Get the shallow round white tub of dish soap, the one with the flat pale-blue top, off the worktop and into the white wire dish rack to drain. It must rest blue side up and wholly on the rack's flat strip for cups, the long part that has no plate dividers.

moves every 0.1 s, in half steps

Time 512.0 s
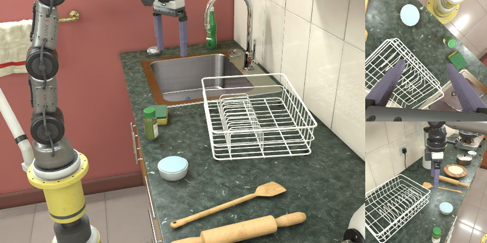C529 R488594528500600500427500568080e419543508

hold
R502510496500502500500
R503524490500504500494
R505544482500508500500
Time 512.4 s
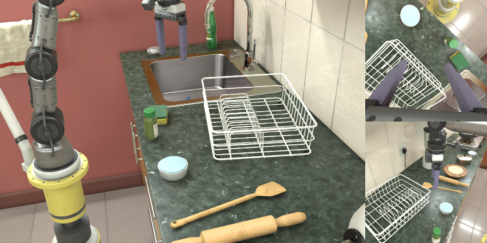C529 R488598527500600500429500570074e419543508

R508566471500512500496
R512582463500514500500
R512590461500516500495
R512594461500516500500
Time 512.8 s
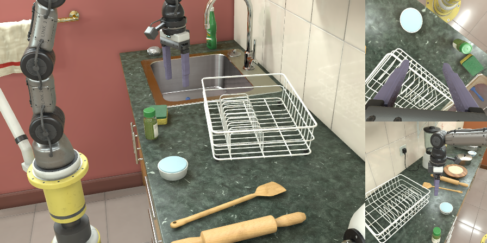C529 R491616519500600500437500577065e419543506

R512594459500516500496
R514594459500518498500
R514594459498518498496
R512594459498516500500
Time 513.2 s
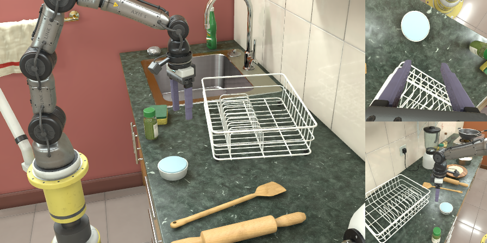C529 R494637510500600500447500585057e425546505

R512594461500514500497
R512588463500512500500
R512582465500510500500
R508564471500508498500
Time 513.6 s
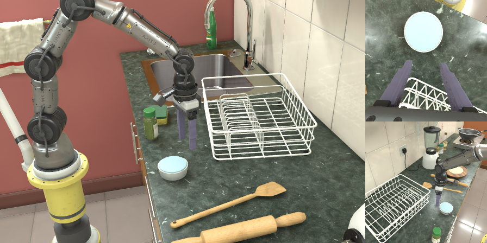C529 R496656502499600500455499589054e435551503

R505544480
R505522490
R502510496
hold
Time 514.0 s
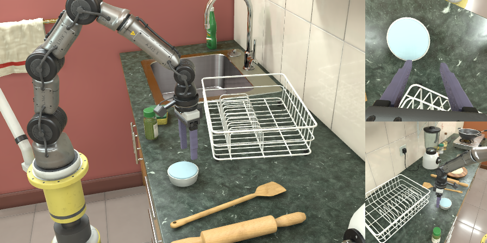C529 R497660500500600500456500590054e439553502

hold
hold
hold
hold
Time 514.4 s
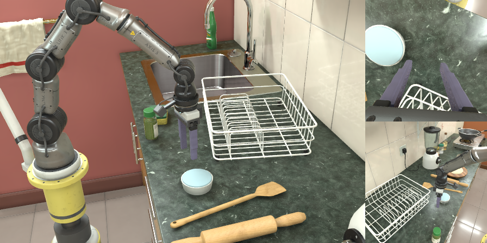C529 R497660500500600500456500590054e439553502

hold
R502498498500502500500
R505500490500514500500
R511500479500526500500
R514500473500532500500
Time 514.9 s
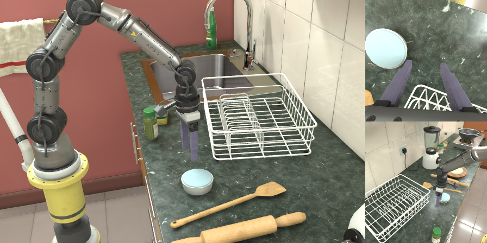C529 R498660498500600500465500594054e440553501

R516500471500536500500
R518500469500538500500
R518500469500538500500
R516500469500536500500
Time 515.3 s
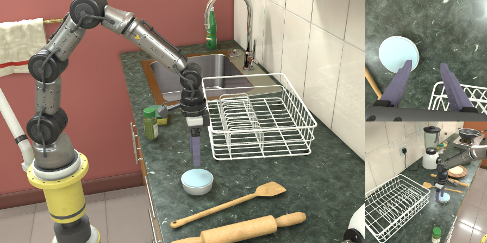C529 R502660491500600500492500600054e443555498

R518500467500536500500
R518500467500538500500
R518500467500536500500
R516500469498530500500
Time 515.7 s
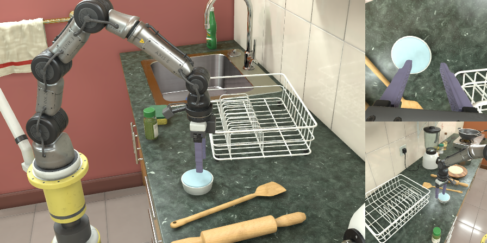C529 R505660484500600500520500598054e446556494

R514498473498522500500
R509500483
R504500494500502500500
hold
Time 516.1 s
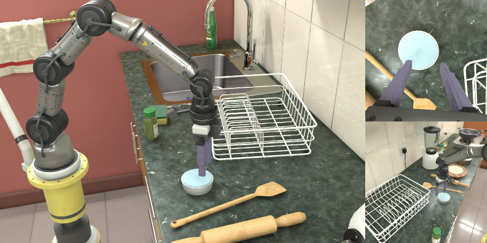C529 R507660480500600500530500596054e447557493

hold
R508500496500498500500
R517500489500494500500
R525500480500490500500
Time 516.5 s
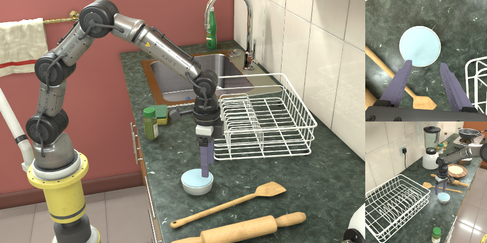C529 R510660479500600500527500596054e449558492

R529500476500490500500
R527500478500492500500
R517500485500494500500
R510500493
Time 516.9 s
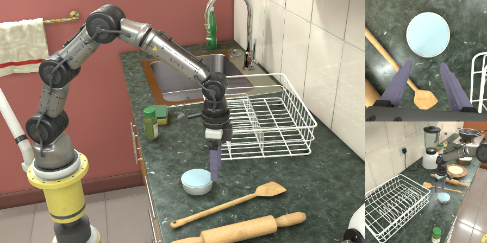C529 R515660475500600500521500598054e453561490

R504500498
hold
hold
R500512500
R500528500
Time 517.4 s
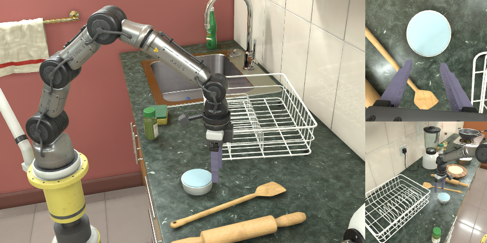C529 R515662475500600500521500598054e453562490

R498542500
R496548500
R488536503
R480518505
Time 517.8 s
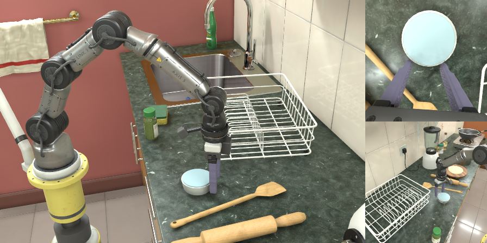C529 R513670475500600500521500598054e456565489

R472506506
R468502506
R462502508
R457500511
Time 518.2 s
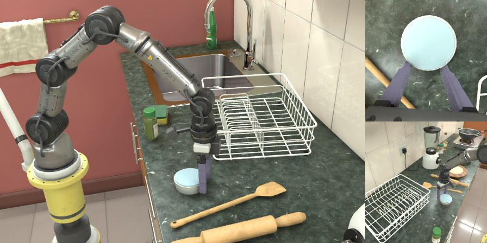C529 R506671477500600500521500598054e452562490

R457500511
R456500509
R456500509
R456500509
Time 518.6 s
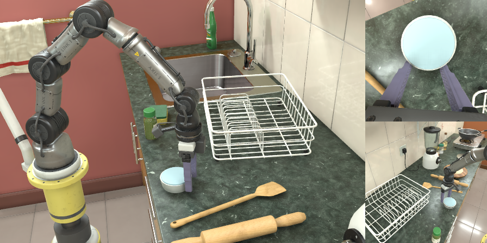C529 R496670479500600500521500598054e446558491

R456500509
R456500509
R457500511
R459502510
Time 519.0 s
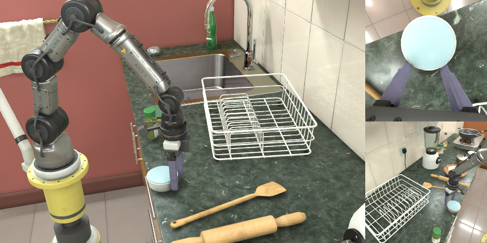C529 R487670481500600500521500598054e439555493

R464502508
R474500506
R486498503
hold
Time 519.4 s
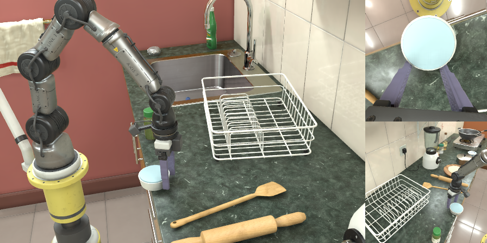C529 R482670482500600500521500598054e435553494

hold
hold
R512488495496494500500
R520474493490488501500
R516456493484482501500
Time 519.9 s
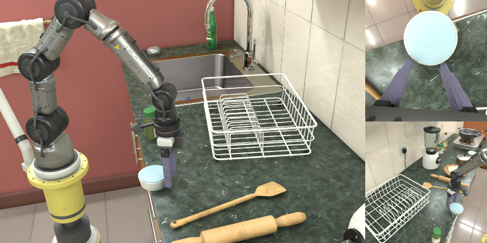C529 R484668481500600496517504598054e435553494

R504444496480478499503
R494450500478474499500
R486466505476472501504
R482482507476472501500
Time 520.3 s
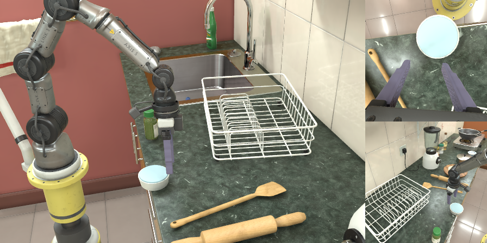C529 R484658481502598480498520598061e427549499

R479490509476472501504
R477494511476472501500
R477494511476472501504
R477494511476472501500
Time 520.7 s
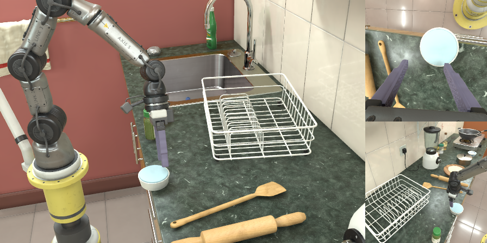C529 R479656483507593463478537590069e421548504

R477494511476472501504
R477496511476474501500
R479496513476474501503
R479498513476472501500
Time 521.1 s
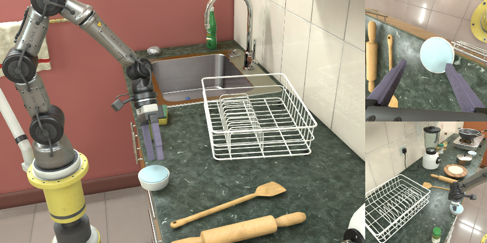C529 R474655486516585449460553575076e416548506

R479502511476472501500
R481504511476472501500
R481506513476472501504
R481510513476472501500
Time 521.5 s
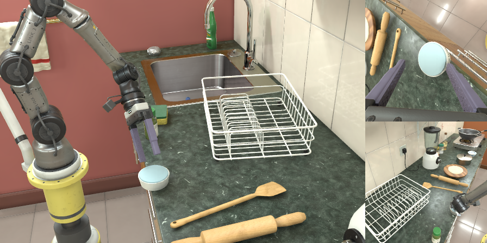C529 R470655488526576440447563557080e414550509

R483514511478474501500
R487518509480476501500
R488516509484480501500
hold
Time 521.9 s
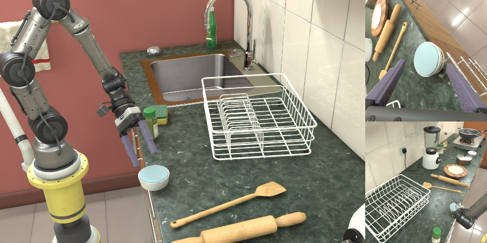C529 R466659491538565434437571533080e415553514

R498504502498496500500
hold
R500500500
R500502498e508498506
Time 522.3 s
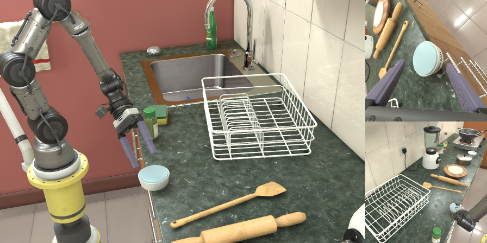C529 R466659491540564434437571531080e415553514

R504512492e518504507
R509522483e524512507
R513530477e528520504
R514534473e532524502
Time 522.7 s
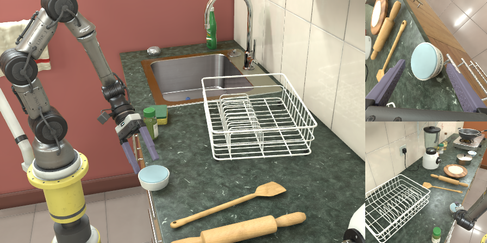C529 R468663488539564434437571531080e420555515

R516532473e532524498
R517528475e528522496
R515524477500500500500e524520495
R509518481
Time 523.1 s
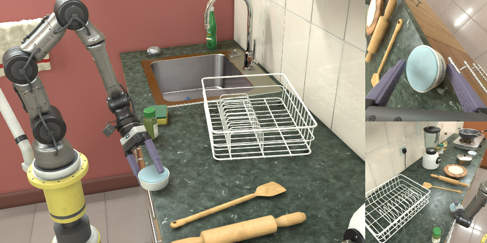C529 R471670482539564434436571531080e427560515

R505502490
R504484498
R502472500
R504468498
